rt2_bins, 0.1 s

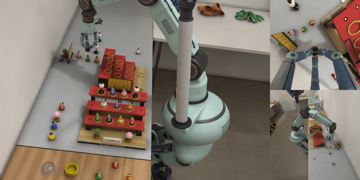R 537 49 893, -1 0 -100, -80 60 1, 13, tips 0 -15 146, 13 7 146, -12 7 145. Base. Camera -382 1190 1808, 36 -69 -63, -83 -54 11

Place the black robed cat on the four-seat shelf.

0 106 126 136 128 128 136 255 128 128 128 128 128 128 128 128 128 128 128 128
